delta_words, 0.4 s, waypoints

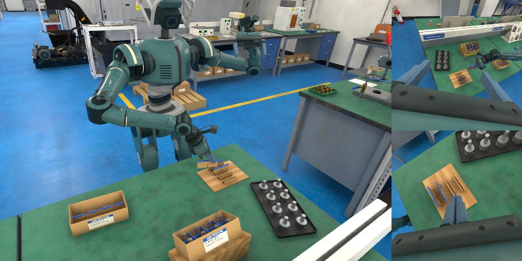R 96 600 795, 58 81 10, 18 -1 -98, 2. L 249 239 1082, 0 48 -88, -100 4 2, 110. Base. Camera 726, 2 51 86, 100 -4 0

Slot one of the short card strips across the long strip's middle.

R left 133 near 72 cw 20 close 2 L tipaway 0 B500500500
